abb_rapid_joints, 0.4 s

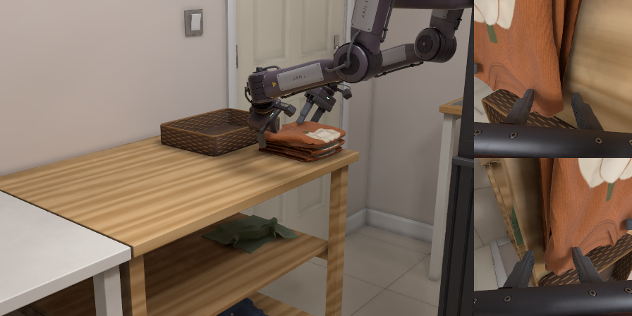R joints 7 -7 16 71 -49 -58 34, 509 -110 884, 26 48 -84, -1 87 50, 55. L joints 7 0 4 69 -50 -50 47, 507 87 880, 26 -49 -83, 0 86 -51, 55. Torso joints 948. Base. Camera -591 1471 1341, 63 -72 -29, -75 -66 -1
T_ROB_R: MoveAbsJ [6.9,-6.9,16.1,70.6,-49.1,-57.5,33.7], vmax, fine, tool0;
T_ROB_R: g_MoveTo 55.2;
T_ROB_L: MoveAbsJ [7.2,-0.1,3.7,69.3,-49.7,-49.5,46.5], vmax, fine, tool0;
T_ROB_L: g_MoveTo 55.0;
Set_torso [947.5];
Set_base [0.0,0.0,0.0];

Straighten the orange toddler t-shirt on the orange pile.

T_ROB_R: MoveAbsJ [6.9,-6.9,16.0,70.6,-49.0,-57.5,33.7], vmax, fine, tool0;
T_ROB_L: MoveAbsJ [7.2,-0.2,3.6,69.3,-49.6,-49.7,46.6], vmax, fine, tool0;
Set_base [0.0,0.1,0.0];
